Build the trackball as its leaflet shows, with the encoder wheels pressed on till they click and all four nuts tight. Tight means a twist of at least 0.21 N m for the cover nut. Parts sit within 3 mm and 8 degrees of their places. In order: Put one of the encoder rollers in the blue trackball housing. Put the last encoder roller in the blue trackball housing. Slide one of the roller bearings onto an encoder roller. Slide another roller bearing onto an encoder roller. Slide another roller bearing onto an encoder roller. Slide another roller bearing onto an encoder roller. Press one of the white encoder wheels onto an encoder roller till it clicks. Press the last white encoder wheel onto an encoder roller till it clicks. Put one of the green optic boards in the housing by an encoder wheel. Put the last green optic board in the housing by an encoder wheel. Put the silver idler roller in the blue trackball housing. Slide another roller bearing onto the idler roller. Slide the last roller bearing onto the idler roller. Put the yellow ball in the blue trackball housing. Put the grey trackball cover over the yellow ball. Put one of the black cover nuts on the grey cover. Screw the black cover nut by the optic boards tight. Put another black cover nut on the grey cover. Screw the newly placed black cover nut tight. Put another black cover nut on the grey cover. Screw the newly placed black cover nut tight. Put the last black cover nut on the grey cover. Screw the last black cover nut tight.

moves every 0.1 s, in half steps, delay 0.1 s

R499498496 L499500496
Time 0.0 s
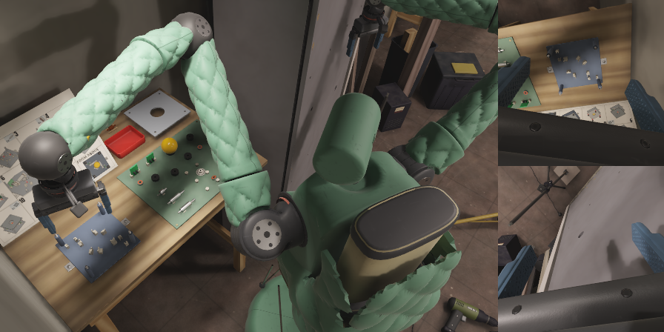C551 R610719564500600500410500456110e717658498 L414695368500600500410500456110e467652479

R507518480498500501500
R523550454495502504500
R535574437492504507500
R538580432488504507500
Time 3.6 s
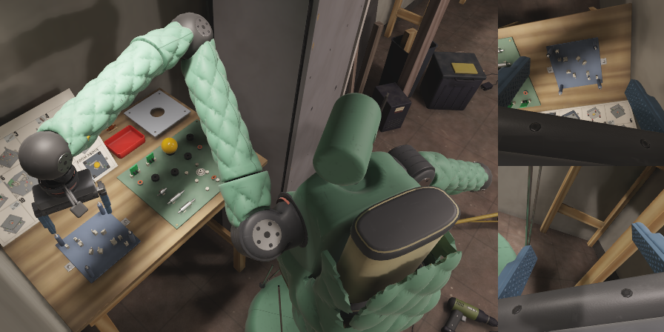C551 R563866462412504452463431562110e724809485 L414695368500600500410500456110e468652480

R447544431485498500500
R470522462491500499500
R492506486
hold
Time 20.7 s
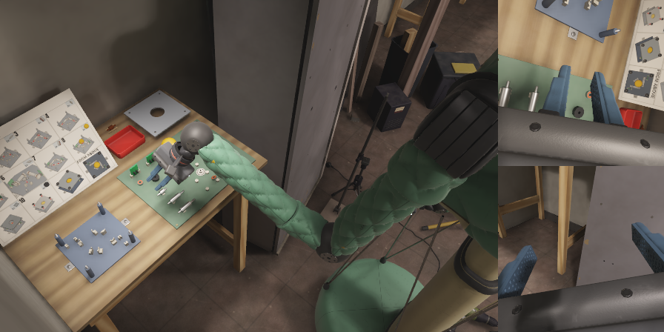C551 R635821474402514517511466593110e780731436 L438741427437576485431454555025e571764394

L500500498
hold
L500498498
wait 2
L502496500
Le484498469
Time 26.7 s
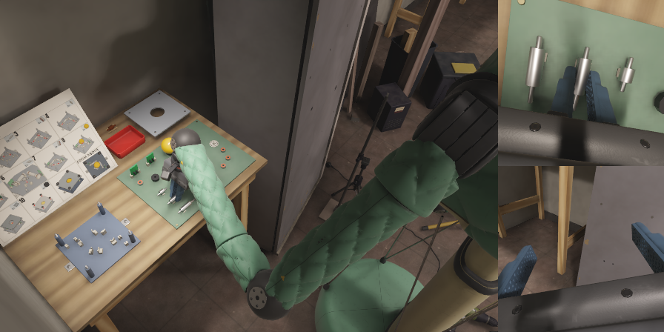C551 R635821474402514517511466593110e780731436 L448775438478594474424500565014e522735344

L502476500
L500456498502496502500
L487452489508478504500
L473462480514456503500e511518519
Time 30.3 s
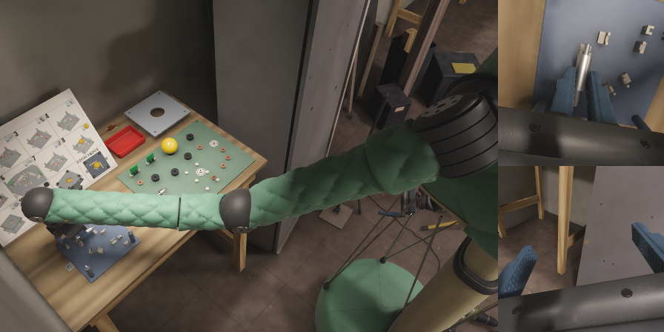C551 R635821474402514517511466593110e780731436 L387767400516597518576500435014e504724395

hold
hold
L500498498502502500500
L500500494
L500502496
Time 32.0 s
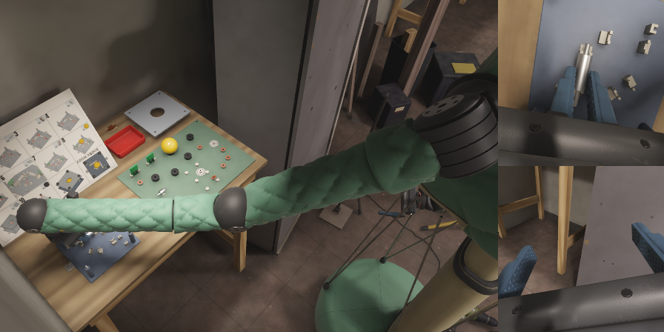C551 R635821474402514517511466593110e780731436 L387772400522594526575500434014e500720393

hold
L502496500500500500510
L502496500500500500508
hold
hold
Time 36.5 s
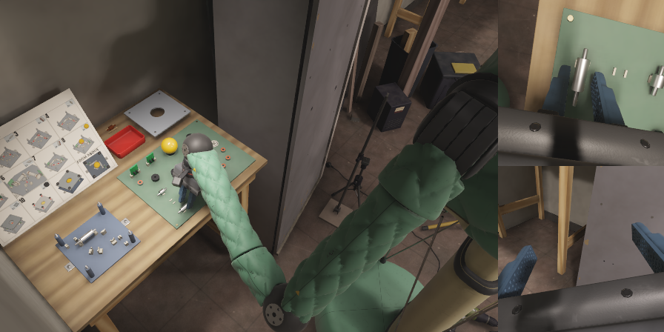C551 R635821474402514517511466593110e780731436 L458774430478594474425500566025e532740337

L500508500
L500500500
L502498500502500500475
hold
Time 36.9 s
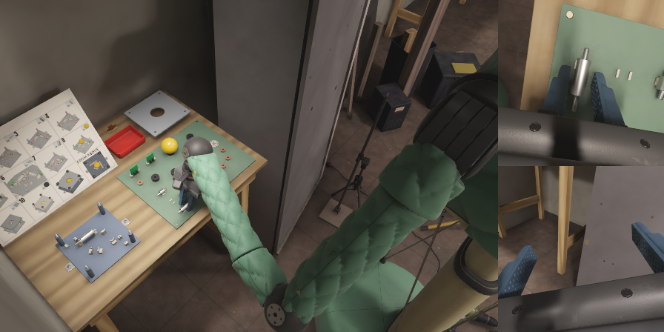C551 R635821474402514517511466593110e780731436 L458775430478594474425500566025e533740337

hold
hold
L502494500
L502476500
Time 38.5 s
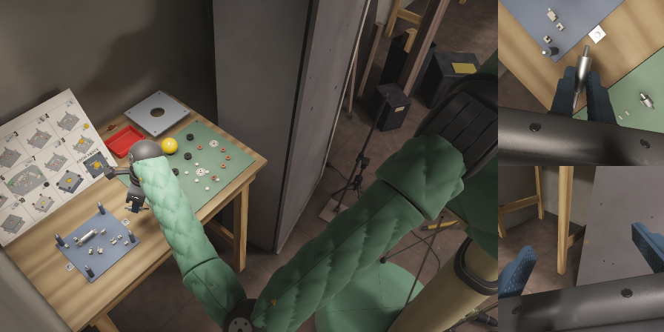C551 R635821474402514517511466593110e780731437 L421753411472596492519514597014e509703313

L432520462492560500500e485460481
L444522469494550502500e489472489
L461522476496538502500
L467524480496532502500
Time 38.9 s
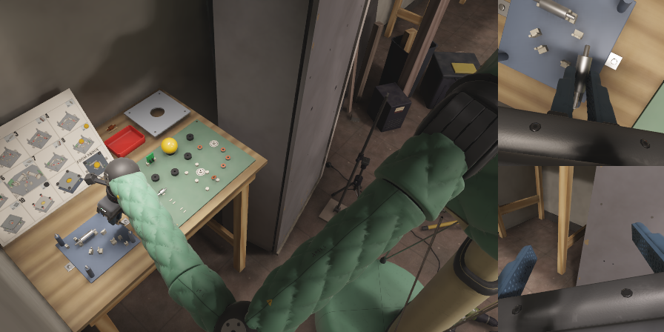C551 R635821474402514517511466593110e780731437 L408758404470595498553518583014e506697310

L471524484496526500500
L479538487498520500500
L488546493498514502500
L496532496
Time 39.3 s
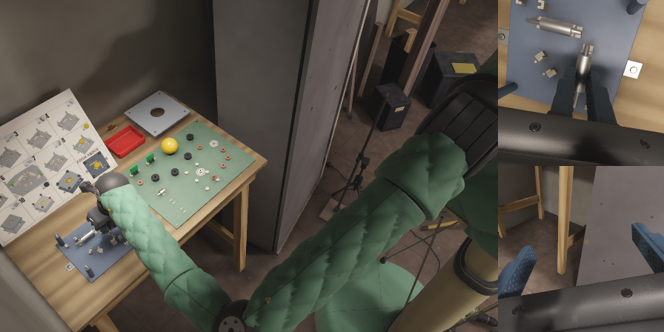C551 R635821474402514517511466593110e780731437 L403767402469595501565520573014e506697311

hold
hold
hold
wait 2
L504498500502500502500
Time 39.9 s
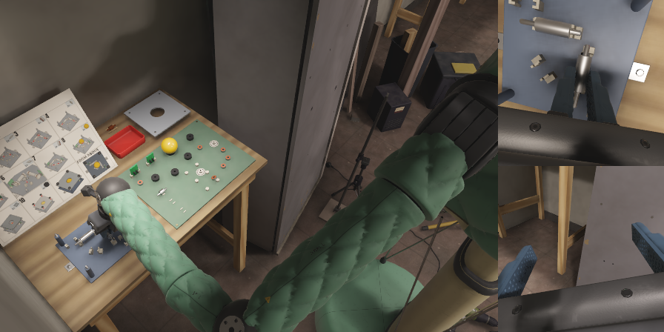C551 R635821474402514517511466593110e780731437 L403769401469595501566521572014e506698311

L506498498502500504500e500490492
L506500498502500504500e494482492
L502502500e492486498
L500504502e492494504
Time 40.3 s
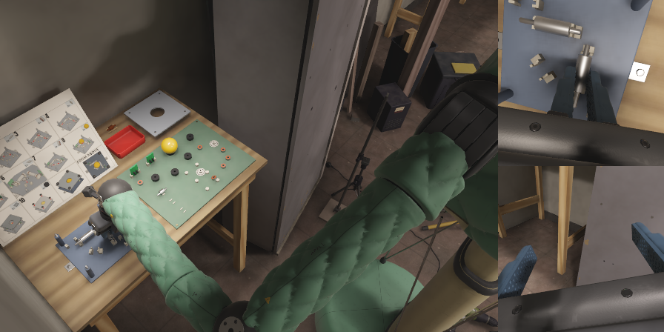C551 R635821474402514517511466593110e780731437 L403769401467594502565521573014e505695309

Le496502506
L500498502502500504500
L500498502506500506500
L502500502508500508500
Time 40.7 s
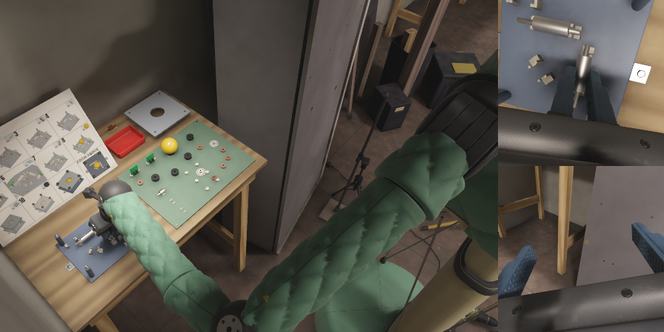C551 R635821474402514516511466593110e780731437 L403770401466594503565521573014e505695309

L502500500506500508500
L502504500506500508500
L504504500506500508500
hold
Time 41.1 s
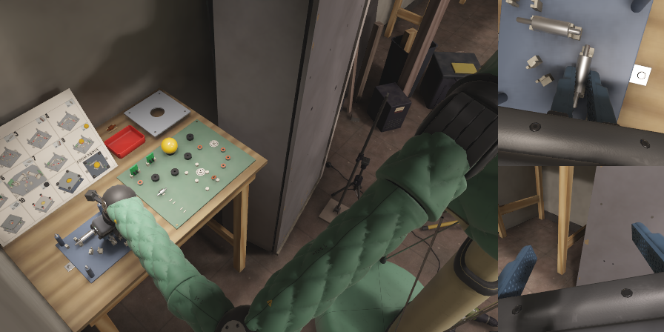C551 R635821474402514517511466593110e780731437 L403772401461592508564521574014e507694306

L504502500
hold
hold
L502494500496500494500
L502488500491500489500
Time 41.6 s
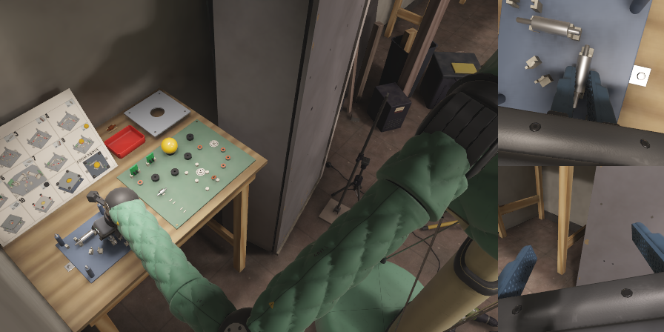C551 R635821474402514517511466593110e780731437 L403772401460591509564521574014e507694306

L500480502489500487500
L500478502489500489500
L502482502
L504490500498500498500
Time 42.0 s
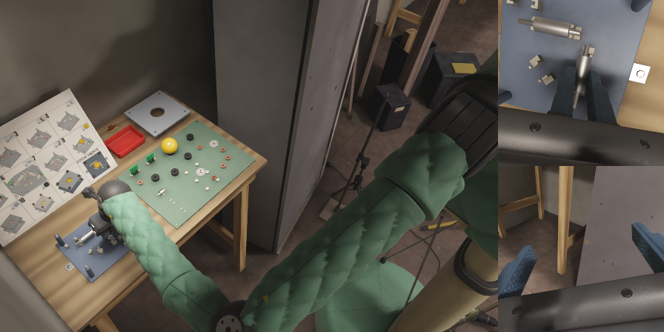C551 R635821474402514517511466593110e780731437 L403769402469595501566520573014e504694310

hold
hold
L502496500
hold
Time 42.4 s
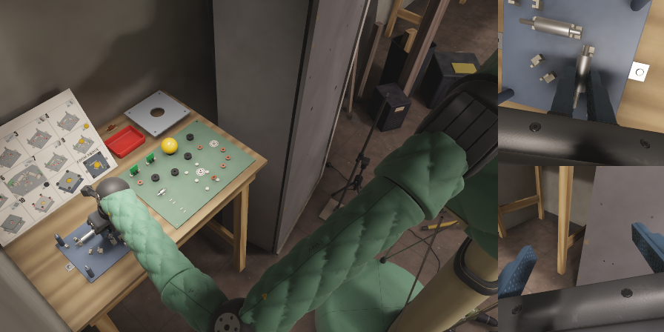C551 R635821474402514517511466593110e780731437 L403769401469595501566520572014e504693310

hold
hold
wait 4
L504496500504500506500
L506498498507502512500
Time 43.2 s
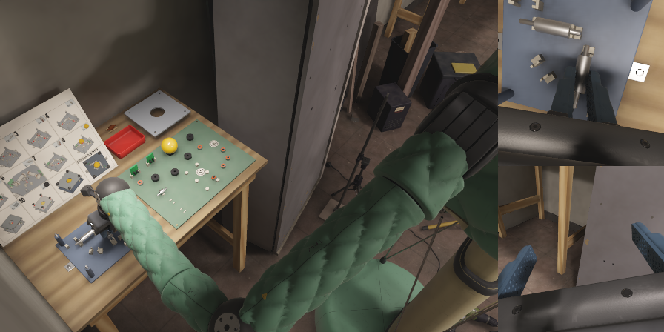C551 R635821474402514516511466593110e780731437 L403769402468595502566520573014e504693309

L506502496
L504504500
L500502504502500500500
L498498504
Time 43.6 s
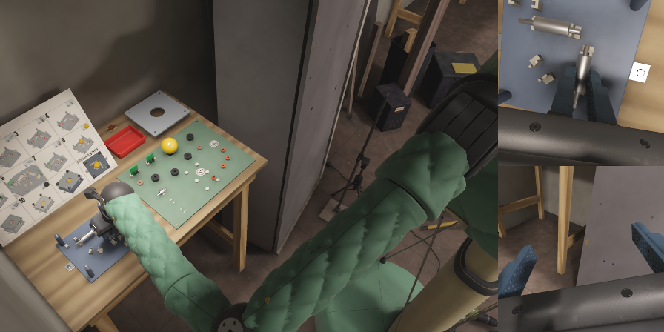C551 R635821474402514517511466593110e780731437 L403770401465593504565521573014e505693308

L500498502502500504500
L502500500504500508500
L502500500507500510500
L502500500506500508500
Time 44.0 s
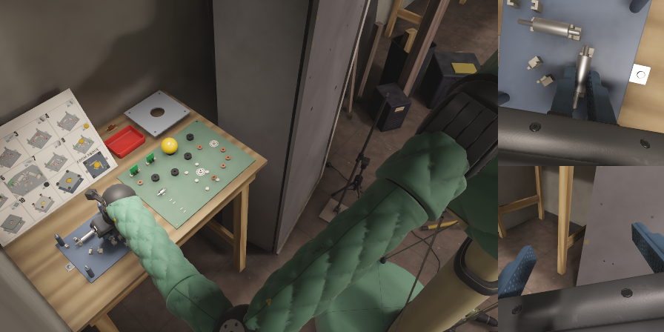C551 R635821474402514516511466593110e780731437 L403771401462592507565522573014e506693307

L504502500506500508500
L504506500506500506500
hold
hold
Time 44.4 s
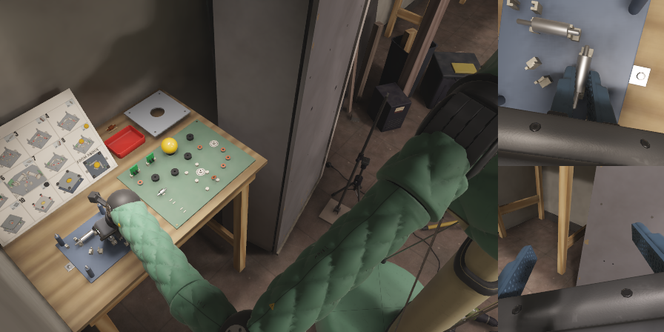C551 R635821474402514517511466593110e780731437 L403772401457590511564521574014e508693304

L502494500494500494500
L502488500489498487500
L500482500487498483500
L502478502487500485500
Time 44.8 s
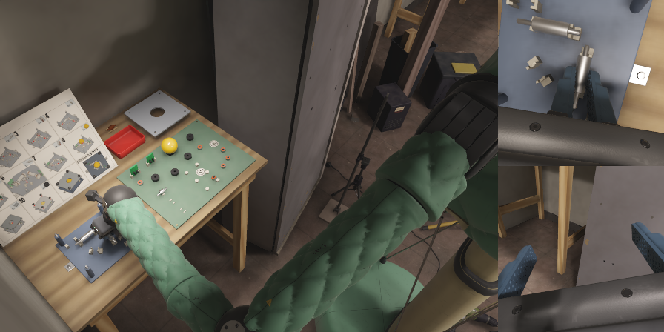C551 R635821474402514517511466593110e780731437 L403771401463593506565521573014e506693306

L502482502491500490500
L502490500
hold
hold
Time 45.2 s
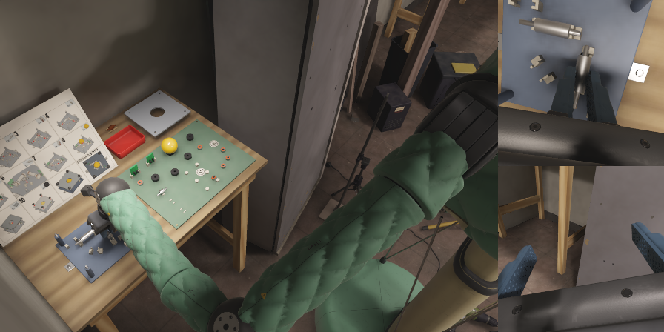C551 R635821474402514516511466593110e780731437 L403769402469595501566520572014e504693310

hold
hold
hold
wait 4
L504496498504500508500
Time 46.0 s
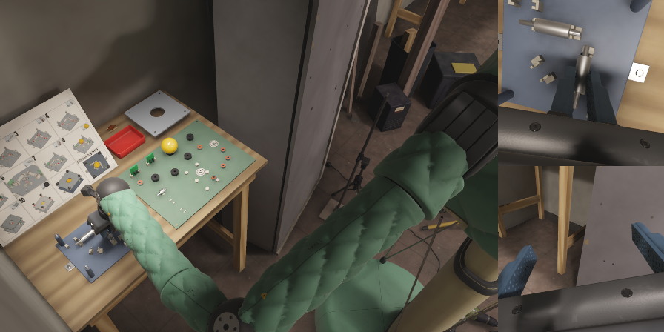C551 R635821474402514517511466593110e780731437 L403769402469595502566520572014e504693310

L506496498507502512500
L506500498506502508500e513506487
L504502500
L502504502
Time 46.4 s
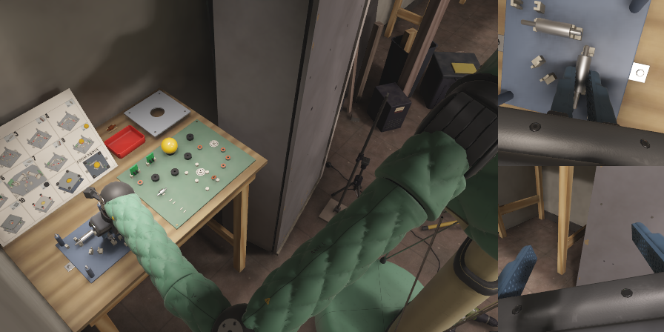C551 R635821474402514517511466593110e780731437 L403769401464593506566521573014e505692307

L498498504500500502500
L500498504502500504500
L502500500504500508500
L502500500506500508500
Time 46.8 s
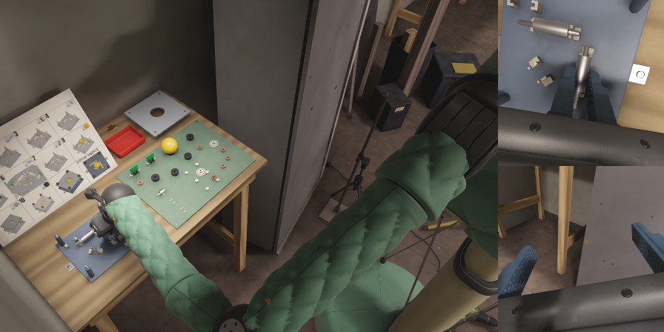C551 R635821474402514516511466593110e780731437 L403770402462592506565521573014e506693307

L504500500506500508500
L504502500506500508500
L504506498506500506500
L504504498504500504500
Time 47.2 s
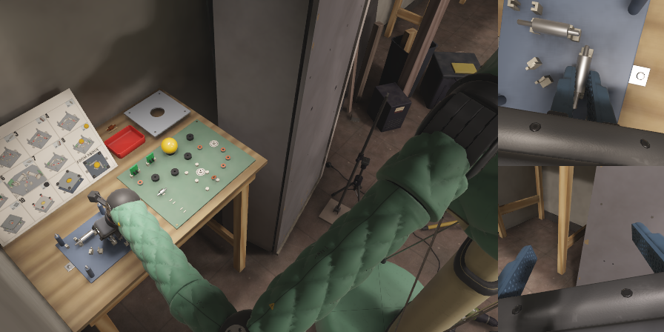C551 R635821474402514517511466593110e780731437 L403772401457590511564521574014e508693304

hold
hold
L504494500494498492500
L502488500487498485500
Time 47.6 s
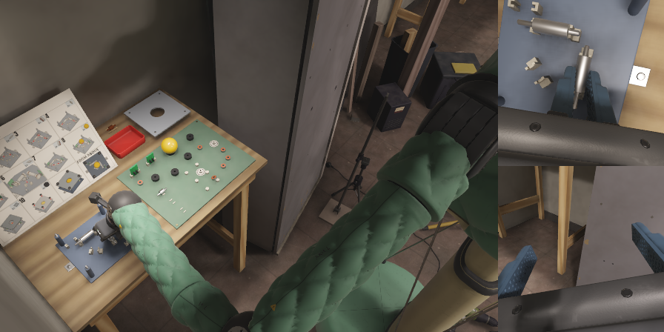C551 R635821474402514517511466593110e780731437 L403771401456589512564521574014e509693304

L500480502485498481500
L502478502485500483500
L502482502491500490500
hold
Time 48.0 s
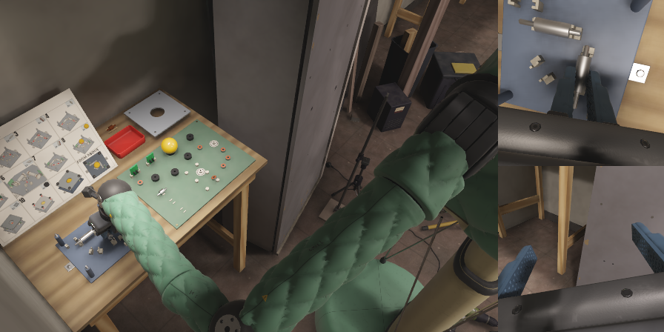C551 R635821474402514516511466593110e780731437 L403769402468595502566521572014e504693310

L504494498
hold
hold
hold
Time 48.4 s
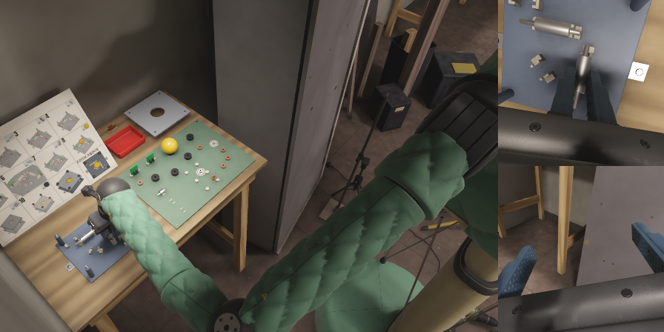C551 R635821474402514517511466593110e780731437 L403768401469595502566521572014e504693309

hold
hold
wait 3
L504496498502500506500
L506498496507500510500
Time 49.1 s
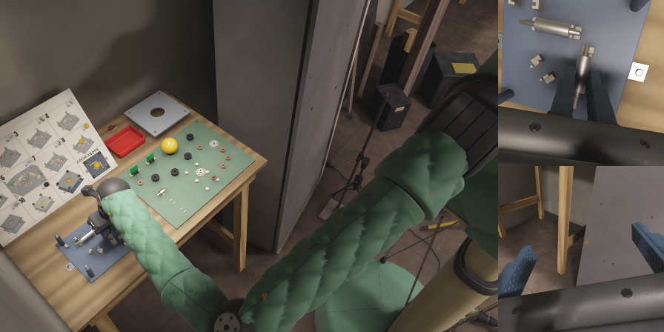C551 R635821474402514517511466593110e780731437 L403769401467594502566521573014e504692309

L506500496
L504502500502502504500
L500504504
L498502504
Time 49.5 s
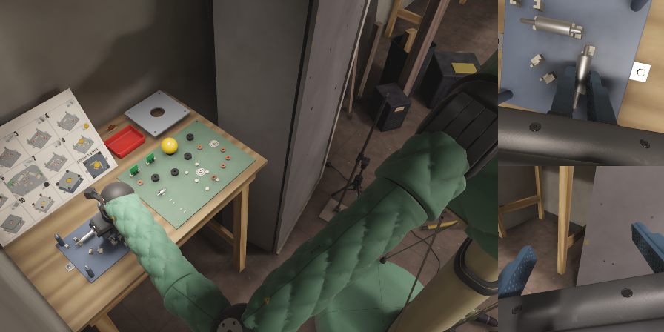C551 R635821474402514517511466593110e780731437 L403770401464593505565522573014e505692307

L500498502502500504500
L504498500506500506500
L504500500506500508500
L504500500506500508500
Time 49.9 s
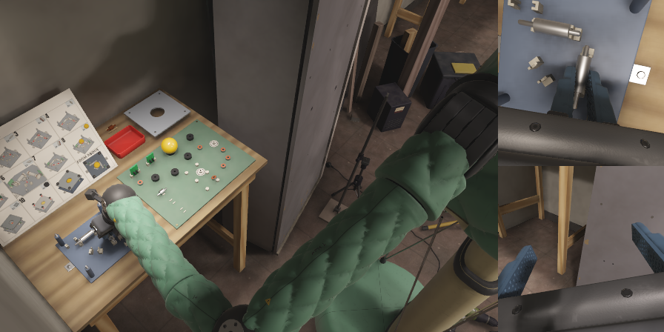C551 R635821474402514516511466593110e780731437 L403770401462592507565521573014e506692306

L504504498506500508500
L504504498506500506500
L504502498502498504500
L504500500500500502500
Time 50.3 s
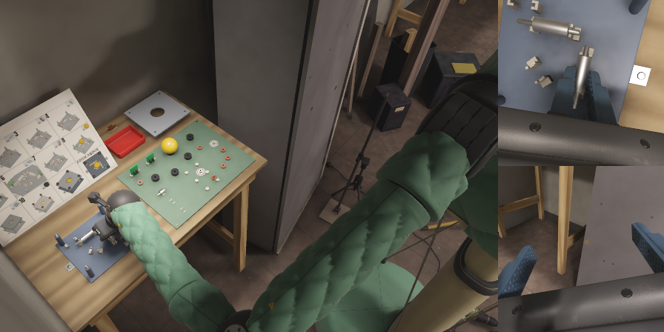C551 R635821474402514517511466593110e780731437 L403771401457590511564521574014e508692304

hold
hold
L504502500500500500510
L504502500500500500508
L502500500
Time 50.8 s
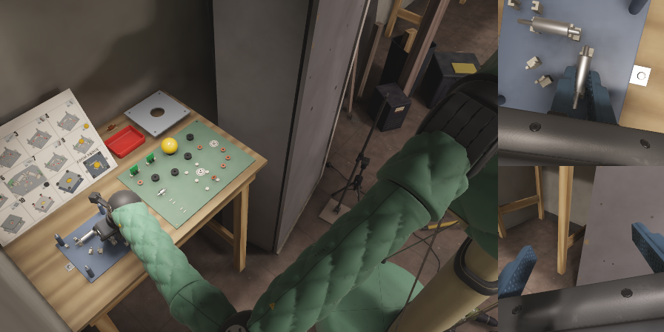C551 R635821474402514517511466593110e780731437 L403772401457589511564522574024e508693304

L502494500
L504490500
L506466500e500492494
L508446506500496502505
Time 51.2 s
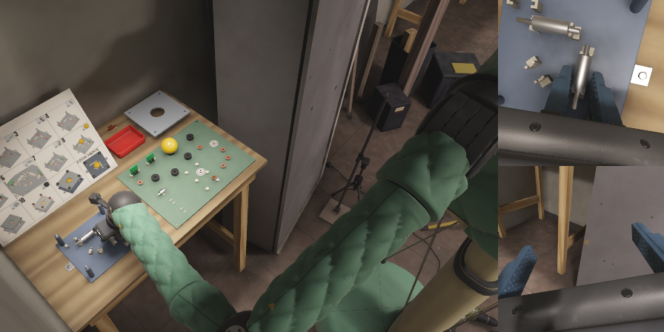C551 R635821474402514517511466593110e780731437 L403771401457589511564522574022e508692303

L516458535503478510500
L522484571505458520500
L526498591508450526500e519610575
L526496595510450527500e523614589
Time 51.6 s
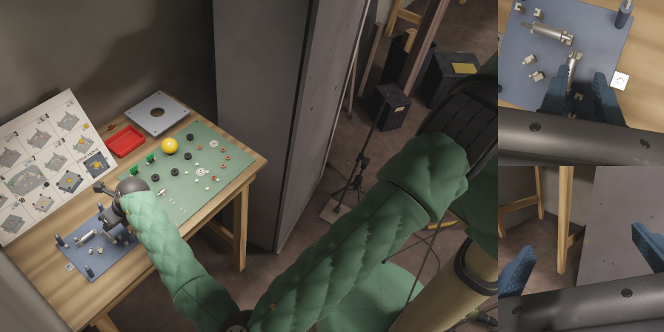C551 R635821474402514517511466593110e780731437 L407765411447585504545524586027e510703311

L528496593512450529500e526608595
L528494593514452531500e526602605
L530496592516454535500
L529496590516456535500
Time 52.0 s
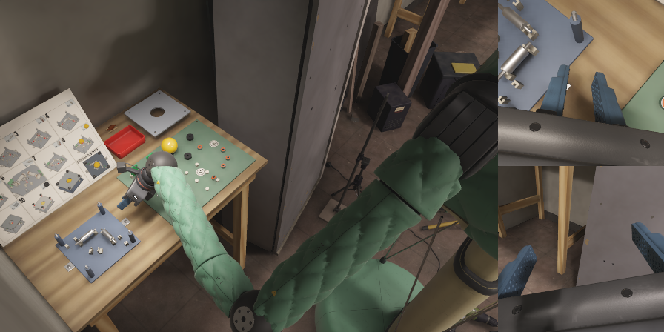C551 R635821474402514517511466593110e780731437 L412765430432572489507521597027e515725332

L529496590518458537500
L527496589518460537500
L522514571514468531500
L517528549509480523500
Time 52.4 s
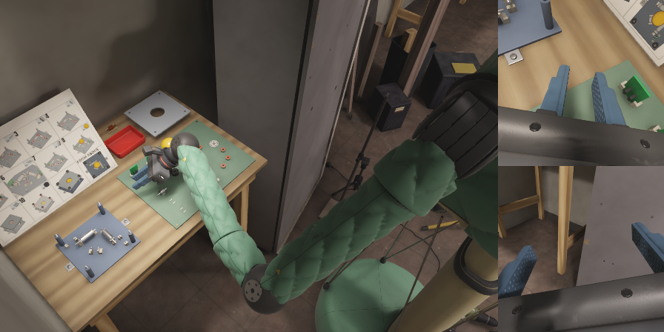C551 R635821474402514517511466593110e780731436 L417765449421555475474506596027e522739355

L509522523505490512500
hold
hold
hold
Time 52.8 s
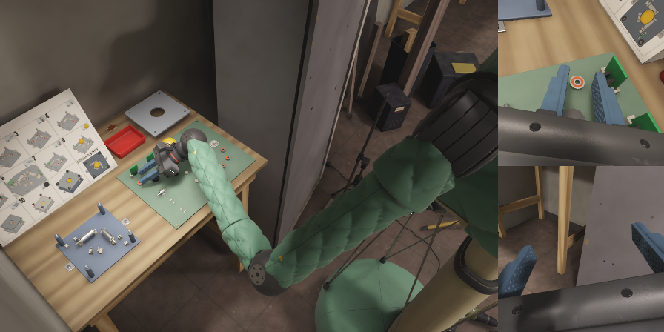C551 R635821474402514517511466593110e780731436 L418769454419550471467500594027e523741359

hold
hold
L496516498
L490532495
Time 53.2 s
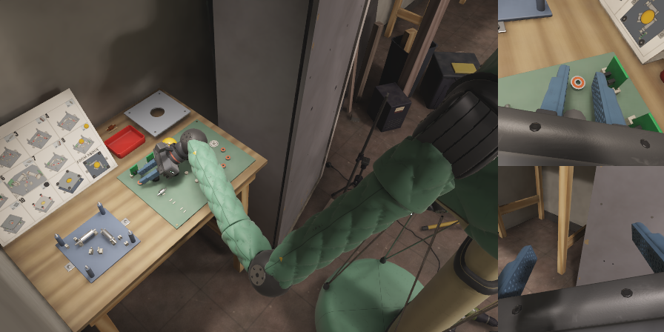C551 R635821474402514517511466593110e780731436 L418770454418550471467500594027e523741360

L492524494
L498506498502502502500
L502500500
L502500500500500500500
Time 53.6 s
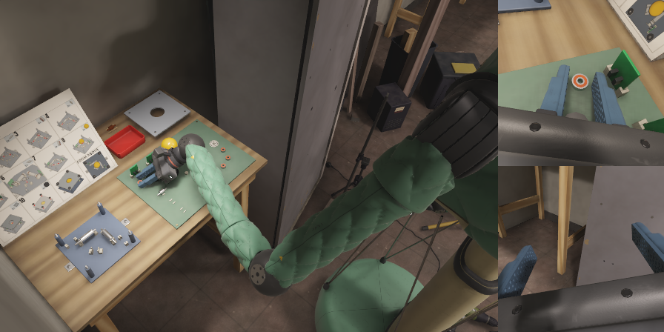C551 R635821474402514517511466593110e780731436 L416775453418550472467500595027e524741360

hold
hold
hold
L502498500500500500473
hold
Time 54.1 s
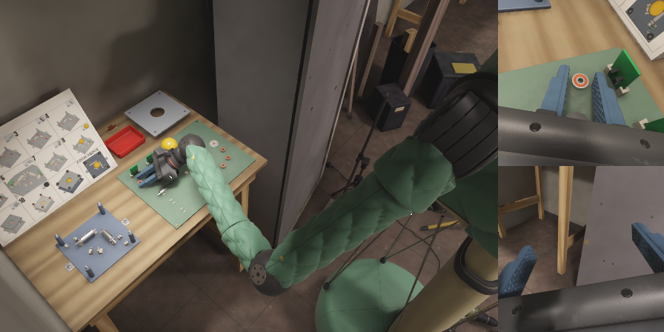C551 R635821474402514517511466593110e780731436 L416775453418550472467500594027e524741360

hold
hold
hold
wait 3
L502478500
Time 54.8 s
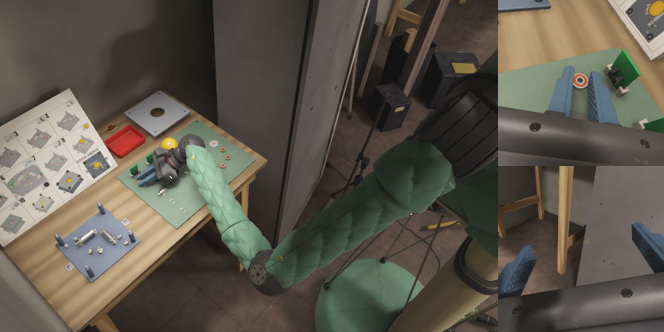C551 R635821474402514517511466593110e780731436 L416775453418550472467500594017e524741360

L502456494502500498500
L500438470515498485500
L499436442528496470500e503490448
L495444422538494462500
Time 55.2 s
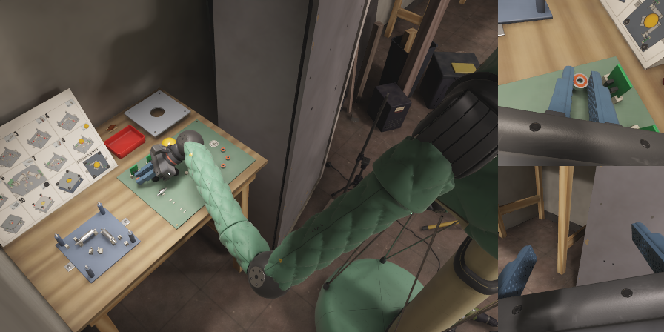C551 R635821474402514516511466593110e780731436 L416766449422558475466496594017e523739353

L493458416543494455500
L489474420543492453500
L486486429539490452500e503496480
L480496433537488450500e496498500
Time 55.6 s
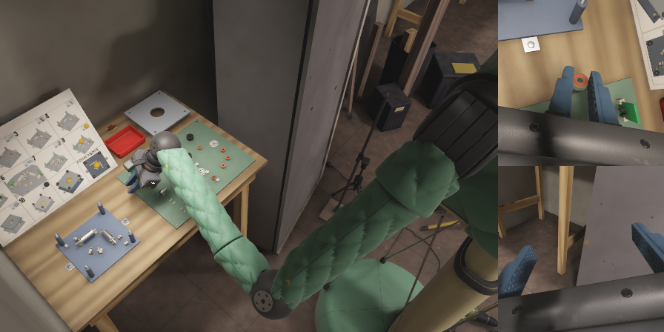C551 R635821474402514517511466593110e780731436 L414759432447584494458480588017e524737343

L474500435535488448500e487494513
L471500444533488448500
L465500446531486446500
L459502450527486446500
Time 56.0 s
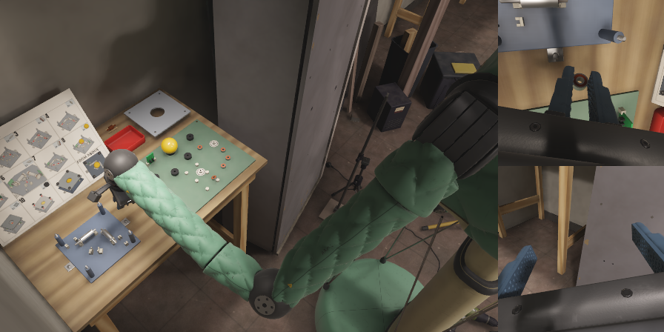C551 R635821474402514517511466593110e780731437 L408760420478597512443477579017e522736346

L455504455523486447500
L462506466517490455500
L470506476512492465500
L475506481510492471500
